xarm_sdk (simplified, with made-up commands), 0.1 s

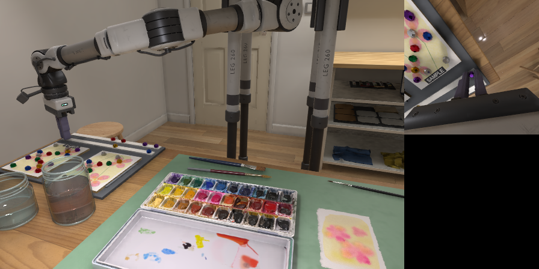R 504 -609 26, -1 1 -100, -48 -88 0, 13. Base. Camera 1180 48 350, -88 -28 -37, -29 96 -3
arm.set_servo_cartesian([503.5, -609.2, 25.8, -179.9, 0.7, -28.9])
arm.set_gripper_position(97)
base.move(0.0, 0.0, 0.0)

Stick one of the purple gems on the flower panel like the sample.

arm.set_servo_cartesian([504.5, -608.8, 32.8, -179.9, 0.7, -28.8])
arm.set_gripper_position(0)
base.move(0.1, 0.2, 0.0)
